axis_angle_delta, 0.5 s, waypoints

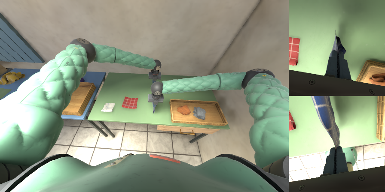R 567 -86 987, 1 0 -100, -3 -100 -1, 2. L 818 -95 987, 0 0 -100, -4 -100 0, 2. Base. Head 0 52. Camera 143 -3 1666, 61 0 -80, 0 -100 0

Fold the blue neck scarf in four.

right position: 0.0 0.0 0.0; gripper: 0.0
left position: 0.0 0.0 0.0; rotation: 0.13 -0.38 0.92 0.1; gripper: 0.0
base: 0.0 0.0 0.0
head: 0.1 0.0
